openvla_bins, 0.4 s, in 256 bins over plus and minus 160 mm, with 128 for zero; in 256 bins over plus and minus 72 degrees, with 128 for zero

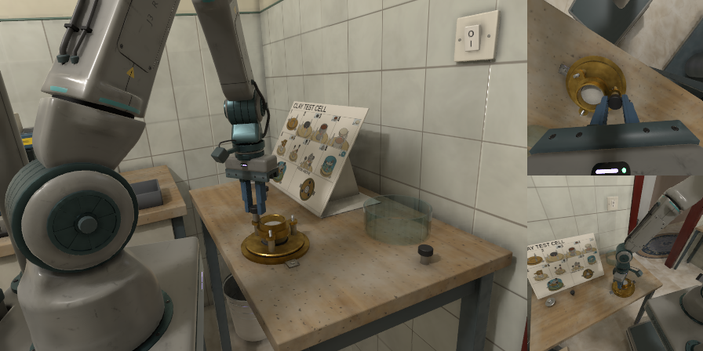R -19 72 748, 9 95 29, -83 -9 55, 24. Base. Camera 372, -9 -95 -30

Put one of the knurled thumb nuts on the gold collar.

128 128 128 136 213 153 37 128 128 128
